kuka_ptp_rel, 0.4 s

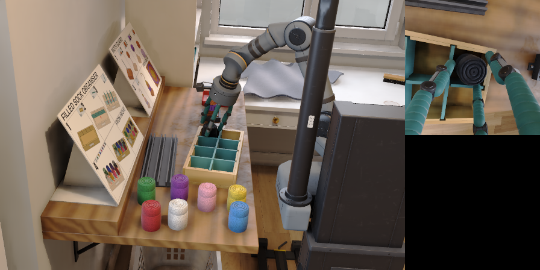R joints -18 -45 18 112 -19 37 103, 424 409 80, 23 25 -94, 63 70 33, 64. Torso joints 683. Base. Camera -1170 422 839, 90 1 -45, 4 -100 6

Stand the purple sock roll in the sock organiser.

PTP_REL {A1 -0.66, A2 0.57, A3 -2.67, A4 -2.29, A5 -0.44, A6 5.70, A7 -2.84}
